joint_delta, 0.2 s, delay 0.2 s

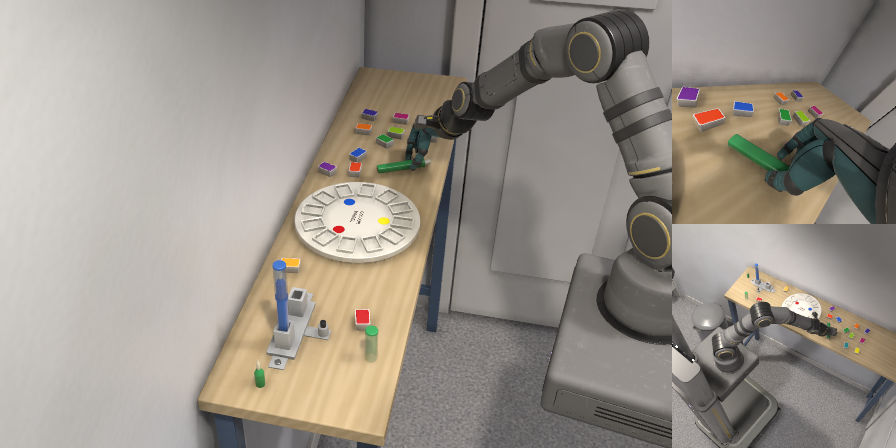R joints 38 37 3 98 20 6 8, 527 -286 16, 26 23 -94, 56 -83 -4, 11, tips 13 23 104, 13 56 105, 6 37 62. Torso joints 519. Base. Camera 165 925 837, 31 -72 -61, -92 -39 -1

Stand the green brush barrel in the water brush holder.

R502501503500500498498493t500505500i501494500m499500500 B500500500
